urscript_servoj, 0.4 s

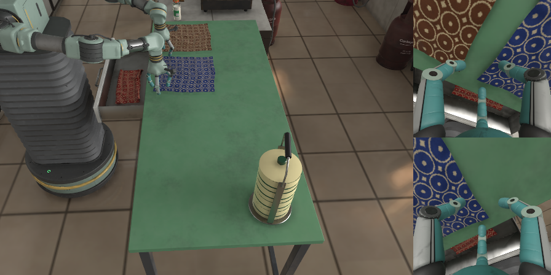R joints 86 16 -104 56 -115 93 -14, 631 -156 831, 0 -6 -100, -89 -45 2, 69, tips 0 -43 147, 36 21 147, -37 21 147. L joints 81 14 -91 51 -129 101 -25, 641 147 832, 1 7 -100, 85 -53 -3, 68, tips 0 42 146, 36 -21 147, -36 -21 147. Torso joints 343. Base. Camera 767 -1421 1847, 5 67 -74, 100 -7 1
servoj([1.5080, 0.2856, -1.8127, 0.9841, -2.0098, 1.6150, -0.2407]) # right
rq_move(131) # right
set_thumb([0.000, -0.043, 0.147]) # right
set_index([0.036, 0.021, 0.147]) # right
set_middle([-0.037, 0.021, 0.147]) # right
servoj([1.4200, 0.2459, -1.5936, 0.8983, -2.2542, 1.7605, -0.4334]) # left
rq_move(133) # left
set_thumb([0.000, 0.042, 0.146]) # left
set_index([0.036, -0.021, 0.147]) # left
set_middle([-0.036, -0.021, 0.147]) # left
set_torso([0.343])
set_base([0.000, 0.000, 0.0000])

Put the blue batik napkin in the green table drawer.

servoj([1.4934, 0.2872, -1.8133, 0.9846, -2.0127, 1.6001, -0.2416]) # right
set_index([0.037, 0.021, 0.147]) # right
set_middle([-0.037, 0.022, 0.147]) # right
servoj([1.4072, 0.2325, -1.5942, 0.8797, -2.2542, 1.7326, -0.4658]) # left
rq_move(132) # left
set_middle([-0.037, -0.021, 0.147]) # left
set_base([0.000, 0.000, 0.0002])
